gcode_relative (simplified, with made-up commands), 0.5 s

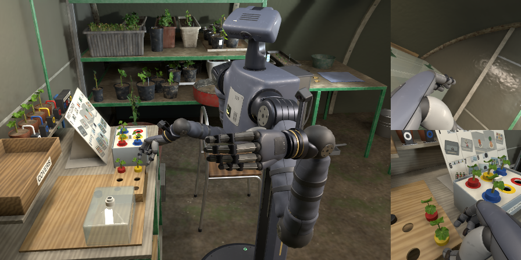R 438 -218 95, 51 31 -81, 52 -85 0, 27, tips 15 18 124, 15 76 125, 6 43 74, -10 40 66, -22 39 60. L 361 486 529, 86 -49 -14, -50 -79 -36, 96, tips 15 12 123, 21 -106 124, 4 -106 125, -13 -107 122, -28 -104 102. Base. Camera 564 1028 828, -25 -87 -43, -96 27 0

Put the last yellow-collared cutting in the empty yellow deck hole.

T1 G91 G1 X7.8 Y-0.3 Z6.6 A0.1 B0.2 C-0.7 S27.1
